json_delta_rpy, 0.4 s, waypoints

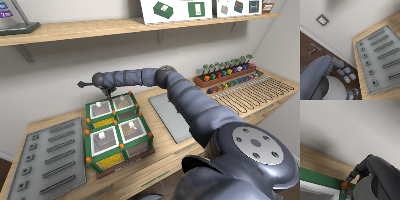R 711 -183 206, 2 -1 -100, 87 -49 2, 5, tips 15 31 124, 16 60 126, 7 44 67, -10 41 60, -21 40 54. L 420 370 351, 0 0 -100, -100 0 0, 18, tips 15 -30 124, 24 -63 125, 6 -64 126, -10 -40 66, -22 -39 59. Base. Head -38 44. Camera 115 -51 694, 57 -45 -69, -62 -78 0

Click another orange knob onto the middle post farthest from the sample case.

{"right": {"position": {"x": -0.2, "y": 0.2, "z": 0.4}, "grip": 0.12, "thumb": {"thumb_x": 0.5, "thumb_y": -4.9, "thumb_z": 0.3}, "index": {"index_x": -0.1, "index_y": 4.9, "index_z": -0.2}, "middle": {"middle_x": -0.1, "middle_y": -0.1, "middle_z": -0.2}, "ring": {"ring_x": -0.1, "ring_y": 0.0, "ring_z": -0.4}, "little": {"little_x": 0.4, "little_y": 0.1, "little_z": 0.1}}, "left": {"position": {"x": -0.8, "y": 0.0, "z": -0.6}, "rotation": {"roll": 0.0, "pitch": 0.0, "yaw": -0.5}, "thumb": {"thumb_x": 0.0, "thumb_y": 0.4, "thumb_z": 0.0}, "index": {"index_x": 0.0, "index_y": -0.1, "index_z": 0.0}, "middle": {"middle_x": 0.0, "middle_y": -0.8, "middle_z": -0.5}, "ring": {"ring_x": -0.1, "ring_y": -0.6, "ring_z": -0.8}, "little": {"little_x": 0.2, "little_y": 0.0, "little_z": -0.3}}, "head": {"pan": 0.1, "tilt": 0.0}}
